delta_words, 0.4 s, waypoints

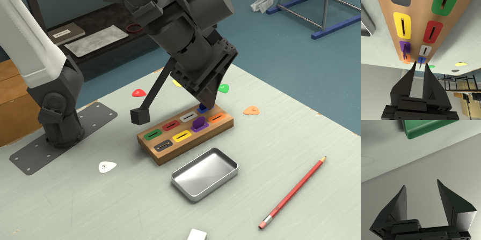R -443 377 -88, 76 33 -56, 64 -21 74, 75. L 6 454 571, 45 84 30, -55 -1 84, 22. Camera 490, -5 65 75, 100 8 0

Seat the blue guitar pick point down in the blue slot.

L left 3 up 25 near 1 tipleft 1 open 24
